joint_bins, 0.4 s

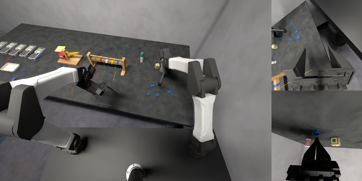R joints 14 43 84 19 117 33, 590 -224 33, 59 -32 -74, 46 89 -1, 0. L joints 9 3 121 55 49 67, 291 119 160, -9 -65 -76, -85 44 -28, 75. Camera 22 1 691, 52 1 -85, 1 -100 0

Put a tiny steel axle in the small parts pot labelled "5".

128 131 132 122 128 127 0 128 128 128 128 128 128 255
